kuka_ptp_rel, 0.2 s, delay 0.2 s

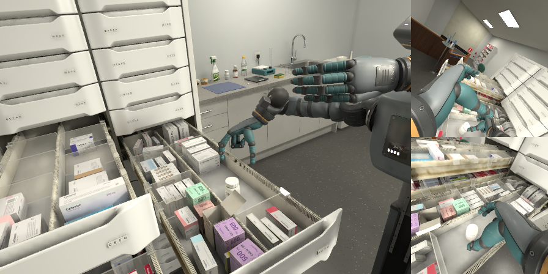R joints 59 74 -36 126 -124 96 -81, 451 -305 163, 33 26 -91, 61 -79 0, 83, tips 15 -3 125, 24 95 125, 6 96 125, -10 40 66, -21 39 60. L joints 88 13 -38 124 38 -87 126, 397 -95 443, 26 -95 -15, -96 -24 -15, 96, tips 15 12 123, 21 -106 124, 4 -106 125, -13 -107 122, -28 -104 102. Torso joints 784. Camera 817 248 561, -39 -81 -43, -88 47 -10

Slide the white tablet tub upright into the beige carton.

R: PTP_REL {A1 -0.21, A2 -0.03, A3 -0.14, A4 -0.03, A5 -0.24, A6 -0.23, A7 0.10}
R: GRIP(71.5)
R: SET_thumb({thumb_x -0.1, thumb_y 5.1, thumb_z -0.5})
R: SET_middle({middle_x 0.0, middle_y -1.0, middle_z -0.1})
